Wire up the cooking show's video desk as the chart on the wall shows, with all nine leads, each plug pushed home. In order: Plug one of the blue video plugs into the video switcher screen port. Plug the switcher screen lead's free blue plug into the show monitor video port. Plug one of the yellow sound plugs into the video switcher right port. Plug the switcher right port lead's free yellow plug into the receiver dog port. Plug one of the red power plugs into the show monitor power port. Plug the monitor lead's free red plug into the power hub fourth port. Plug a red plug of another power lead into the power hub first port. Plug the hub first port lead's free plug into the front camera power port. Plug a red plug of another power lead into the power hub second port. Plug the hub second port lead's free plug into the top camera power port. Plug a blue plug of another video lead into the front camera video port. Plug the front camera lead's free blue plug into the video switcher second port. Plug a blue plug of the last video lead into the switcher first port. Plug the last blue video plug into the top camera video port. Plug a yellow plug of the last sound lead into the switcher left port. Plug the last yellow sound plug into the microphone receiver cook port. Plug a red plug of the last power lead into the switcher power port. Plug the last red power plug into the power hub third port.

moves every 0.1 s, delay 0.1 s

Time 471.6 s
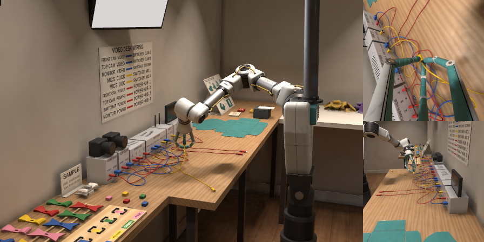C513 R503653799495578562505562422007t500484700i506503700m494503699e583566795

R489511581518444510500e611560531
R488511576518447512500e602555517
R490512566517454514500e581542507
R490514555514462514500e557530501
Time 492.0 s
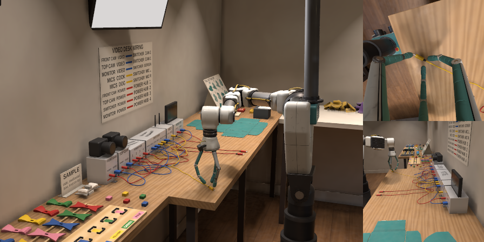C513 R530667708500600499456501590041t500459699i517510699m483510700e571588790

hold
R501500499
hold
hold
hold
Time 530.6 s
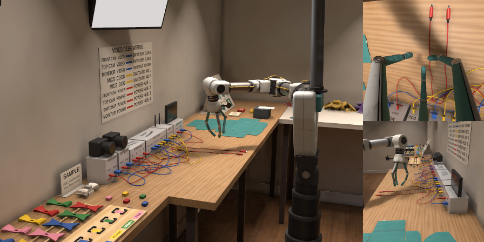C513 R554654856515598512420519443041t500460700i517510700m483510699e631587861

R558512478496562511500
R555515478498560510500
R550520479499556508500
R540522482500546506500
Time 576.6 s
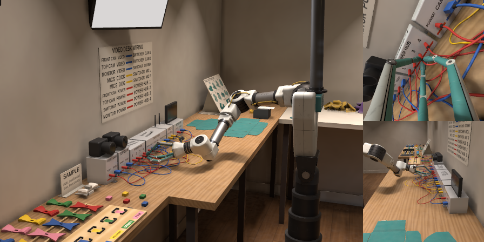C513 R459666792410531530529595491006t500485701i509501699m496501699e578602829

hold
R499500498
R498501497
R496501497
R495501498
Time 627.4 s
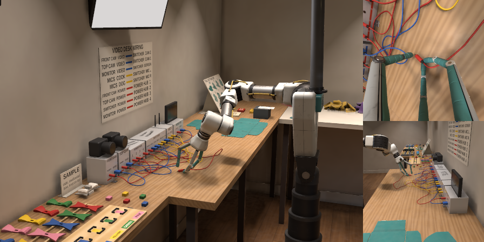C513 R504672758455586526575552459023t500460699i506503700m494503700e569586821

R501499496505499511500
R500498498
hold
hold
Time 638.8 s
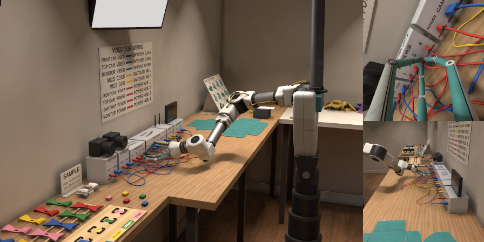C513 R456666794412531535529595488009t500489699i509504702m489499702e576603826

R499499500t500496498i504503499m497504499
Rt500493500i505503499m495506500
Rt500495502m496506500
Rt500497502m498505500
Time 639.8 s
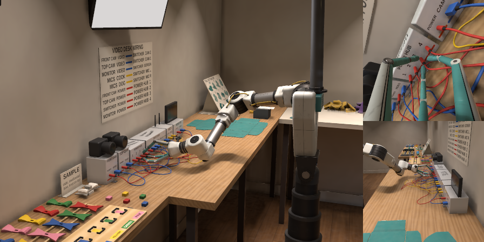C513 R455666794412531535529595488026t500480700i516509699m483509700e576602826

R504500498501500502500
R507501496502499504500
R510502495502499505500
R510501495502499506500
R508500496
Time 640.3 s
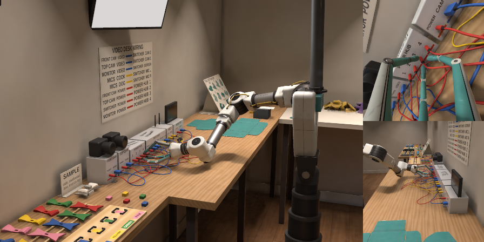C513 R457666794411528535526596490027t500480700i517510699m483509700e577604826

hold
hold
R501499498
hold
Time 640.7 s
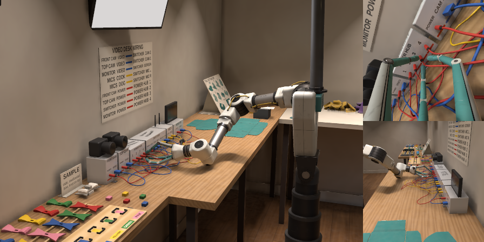C513 R459666793409524535522597491027t500480700i517510699m483509700e577606827

hold
Rt500517498i476487490m524487490
hold
Rt500514498i477487489m523487489
Rt500515497i477488488m523488488
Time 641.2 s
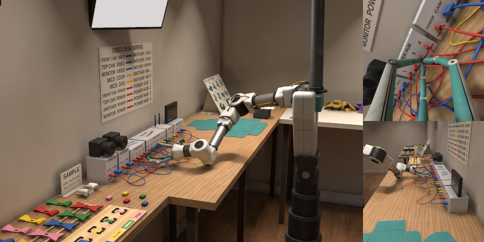C513 R459666793409524535522597491002t500490699i506502695m494502695e577606827

Rt500519496m523489488
Rt500521494i477489488
Rt500524491
Rt500527488
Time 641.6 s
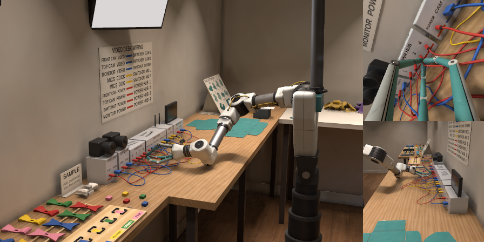C513 R459666793409524535522597491000t500493701i506503695m494503695e577606827

Rt500527488m523487488
hold
hold
R500498498
R499497498
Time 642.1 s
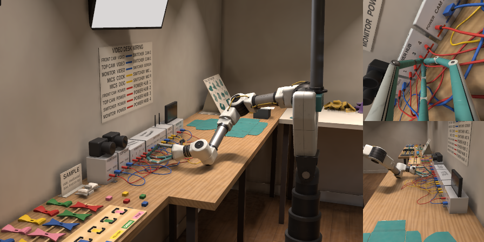C513 R459666793409524535522597491000t500495699i506504695m494504696e577606827

R498497498
R497497499
R495498500
R494498502t500505497
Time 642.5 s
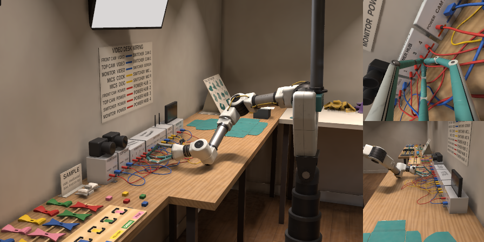C513 R458666792409524535522597491000t500496699i506505695m494505696e577606826

R493498503t500507496
R493498504t500511494
Rt500519492i477490489m523489489
R494499504501500500500t500525490
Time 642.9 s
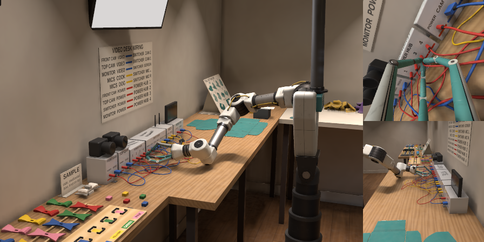C513 R458665792409524535522597491001t500492699i506502694m495502695e577606826

R494499503
hold
R494498503500500500500
hold
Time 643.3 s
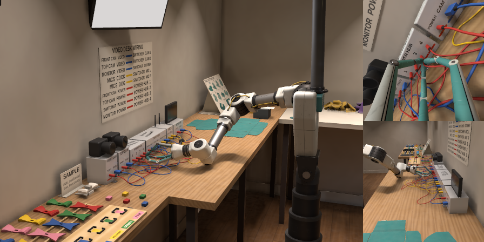C513 R458665793409524535522597492000t500494698i506504694m495504695e577606826

hold
hold
R494499502
R494500502
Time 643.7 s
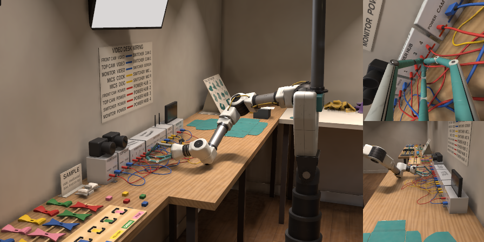C513 R458665793409524534522597491000t500494698i506504694m495504695e577605826

R493500503
R491499505
R490498506
R489498507
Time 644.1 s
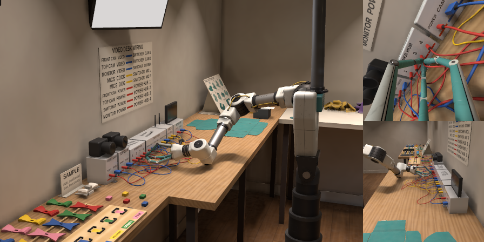C513 R457666793409524534522597491000t500494698i506504694m495504695e577606826

R490498506t500508498
R489498508t500510498
R488498509t500514497
R487498510t500518496
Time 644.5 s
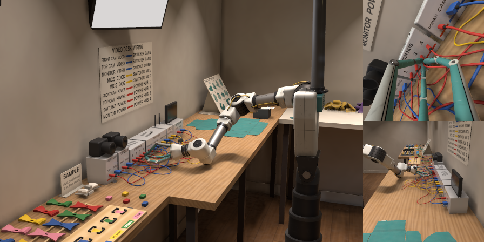C513 R456665793409524534522597491001t500494699i506504694m495504695e577606826

Rt500519494
Rt500521493
R489501509
R491501507
R493502506e498497499
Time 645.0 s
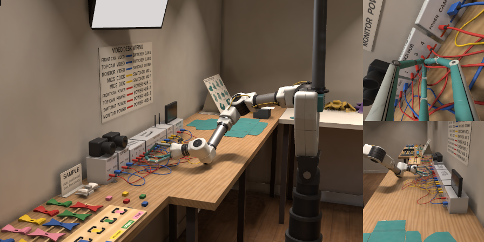C513 R456665793409524534522597492001t500497699i506506694m494506695e577605826

R495502504
hold
hold
hold
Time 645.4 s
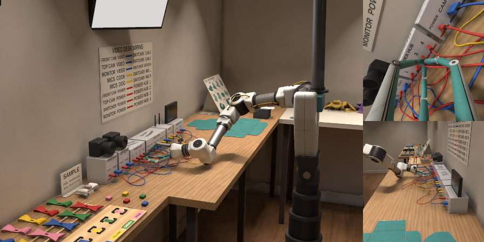C513 R456665793409524534522597492001t500496700i506506694m494506695e576605826

Rt500486500i504502499m497502499
Rt500487499i511506498m489506498
Rt500489498i510506497m490506497
Rt500486499i513507500m487507498
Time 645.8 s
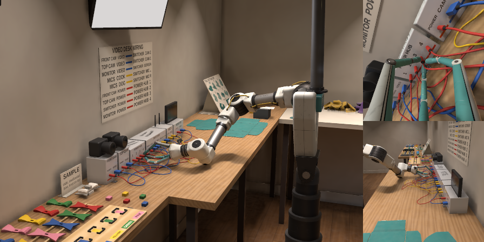C513 R455666794409524535522597491018t500484699i512509693m488509693e576605826

Rt500481501i506502505m494502504
Rt500479502i500498505m500498505
Rt500488501i497497504m504497504
Ri498497503m502498503
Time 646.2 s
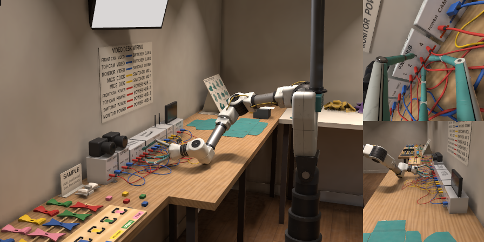C513 R455666794409524535522597491041t500462700i518512697m482511697e576605826

hold
hold
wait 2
R506490497499500497500
R512480494498500494500
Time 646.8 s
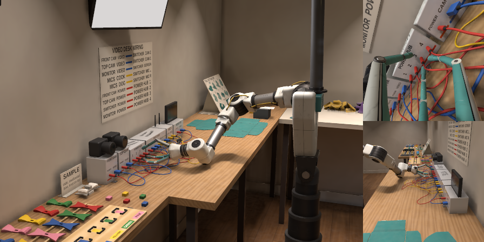C513 R455666794409524535522597491041t500460700i517511699m482510699e576605826

R523462491495500487500
R533447487492500480500e512444524
R540437483490500474500
R545435480490500472500
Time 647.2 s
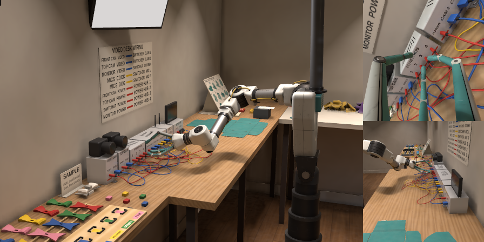C513 R462655792414539533536592485041t500460700i517510699m482510699e578595831

R547437479490500472500
R548438479491500474500
R546443480492500477500
R542449482493500481500
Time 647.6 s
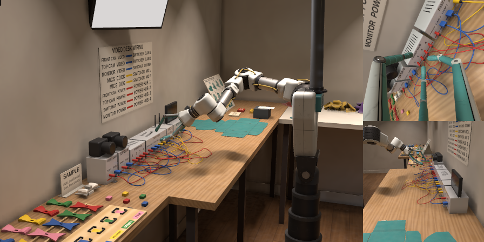C513 R478636785430566527561575476041t500460700i517510699m482510699e583573836

R533461486495500485500e513462501
R524471490496500489500e511472501
R515483494
hold
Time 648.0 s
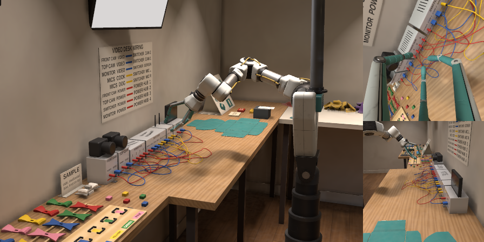C513 R489625781441577522572563472041t500460700i517510699m482510699e587559836

hold
R501499498
hold
hold
Rt500504500i514508500m486508500
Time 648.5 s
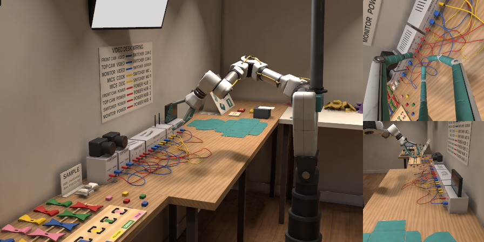C513 R490623781442579522573562472041t500460700i517510699m482510699e588557836

Rt500498500i519511500m482510500
Rt500492500i520512500m480511500
Rt500486500i517510500m483509500
Rt500484500i515509500m484509500
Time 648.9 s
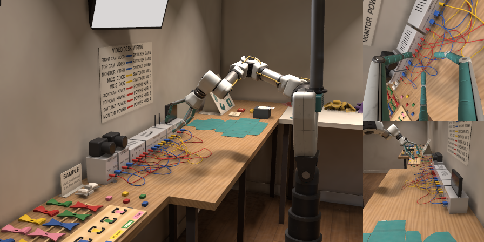C513 R490623781442579522573562472075t500455700i538522700m462522699e588557836

Rt500483500i515509500m485509500
Rt500483500i515508500m485509500
Rt500484500i515508500m486509500
Rt500484500i515508500m486508500
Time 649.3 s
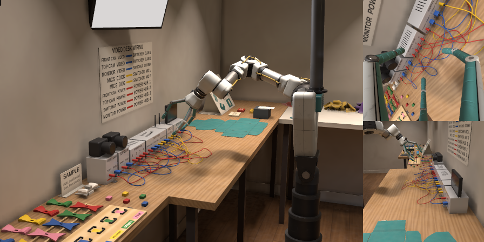C513 R490623781442579522573562472122t500432700i558533700m442533700e588557836

Rt500484500i515509500m486508500
Rt500487500i514509500m485508500
Rt500487500i512507500m488507500
Rt500490500i508504500m492505500
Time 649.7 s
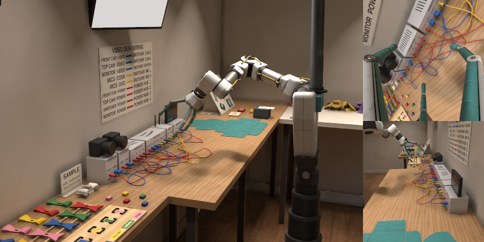C513 R490623781442579522573562472166t500412700i578545700m422545700e588557836

hold
hold
hold
hold
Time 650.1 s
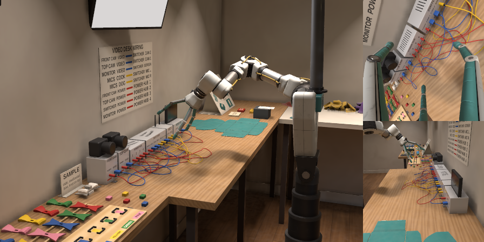C513 R490623781442579522573562472175t500404700i584548700m417548700e588557836

hold
hold
hold
hold
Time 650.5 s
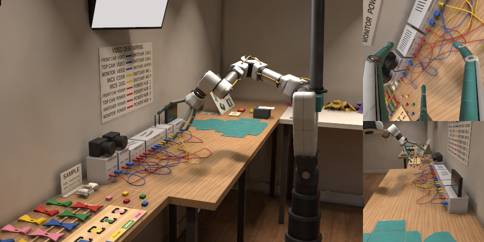C513 R490623781442579522573562472175t500404700i584548700m417548700e588557836

done
